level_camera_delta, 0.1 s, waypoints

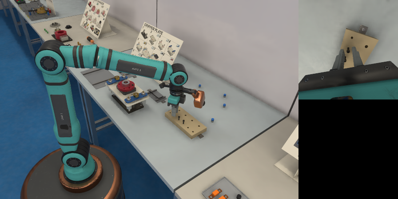R 127 799 968, 0 100 0, 42 0 91, 23. Base. Camera 1700, 0 59 80, 100 1 0

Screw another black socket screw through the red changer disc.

R499500501499501500485 B500499500
